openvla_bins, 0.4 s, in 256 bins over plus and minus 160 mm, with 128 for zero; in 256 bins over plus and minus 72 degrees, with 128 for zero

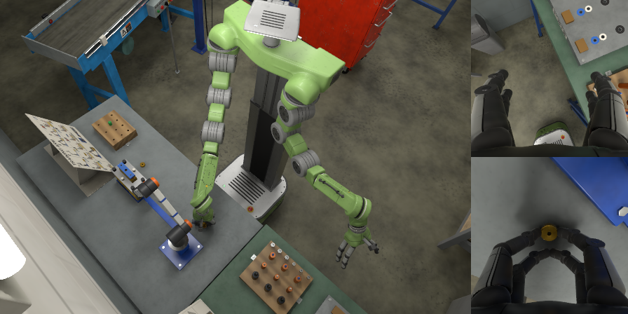R -152 313 1539, -3 51 86, -100 -6 0, 20, tips 19 -18 146, 18 18 146, -18 6 141, -18 -6 141. L 478 384 1239, 20 83 53, -93 33 -18, 126, tips 18 74 147, 18 -74 147, -18 -74 147, -18 74 147. Base. Camera 1505, 4 -51 -86

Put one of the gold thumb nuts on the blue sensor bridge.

128 126 125 128 128 128 12 128 129 128 128 127 128 128 128 128 128 129 128 128 128 128 128 128 128 255 128 128 128 128 128 128 128 128 128 128 128 128 128 128 128
